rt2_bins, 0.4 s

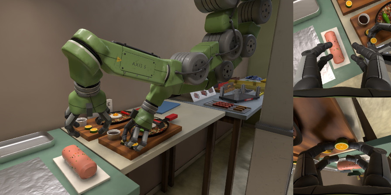R 279 402 32, 23 44 -87, -89 46 0, 26, tips 19 -22 131, 18 20 131, -18 17 130, -18 -16 130. L 284 552 150, 46 -21 -86, -43 -90 0, 49, tips 18 33 147, 18 -33 147, -18 -33 147, -18 33 146. Base. Camera -191 801 365, 67 -70 -23, -72 -69 1

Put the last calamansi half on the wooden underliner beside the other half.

0 128 128 129 128 128 128 188 128 123 128 128 135 129 128 131 128 128 126 128 128 128 128 128 128 128 155 128 128 128 128 128 128 128 128 128 128 128 128 128 128 128
